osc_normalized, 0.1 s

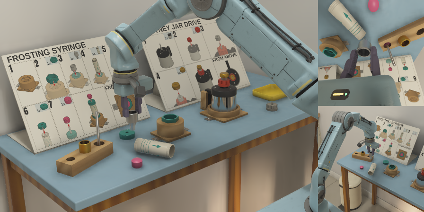R 659 126 134, 0 0 -100, -1 100 0, 32. Base. Camera -460 888 644, 74 -58 -34, -62 -78 -3

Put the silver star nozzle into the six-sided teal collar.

[0.032, -0.137, 0.007, 0.000, 0.000, 0.000, 0.99, 0.000, 0.000, 0.000]
